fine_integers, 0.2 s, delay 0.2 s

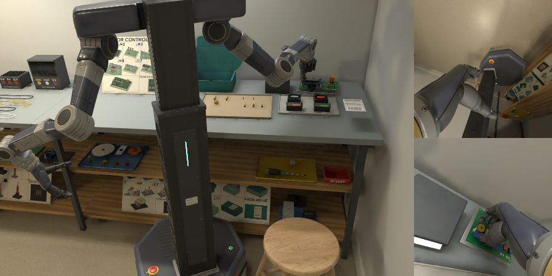R 295 -727 865, 2 0 -100, 80 -60 2, 11, tips 7 30 125, 24 66 126, 7 45 70, -10 42 62, -22 41 55. L 25 425 748, 26 -89 -38, 48 -23 85, 96, tips 15 12 123, 21 -106 124, 4 -106 125, -13 -107 122, -28 -104 102. Base. Camera -1228 220 1545, 83 -24 -50, -30 -95 -6
29525,-72699,86521,27972,14084,262,1073,686,2952,12458,2356,6595,12560,660,4454,6968,-967,4169,6175,-2182,4069,5535,2528,42491,74827,18486,6633,-783,9600,1502,1199,12308,2110,-10566,12423,399,-10620,12530,-1254,-10689,12155,-2815,-10437,10222,0,0,0

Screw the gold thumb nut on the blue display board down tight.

29540,-72670,86542,27971,14087,261,0,970,4733,12338,2265,4852,12271,660,4449,6884,-969,4169,6103,-2165,4069,5539,2521,42506,74817,18490,6635,-785,9600,1502,1199,12308,2111,-10567,12423,399,-10620,12530,-1255,-10689,12155,-2816,-10437,10222,3,8,7
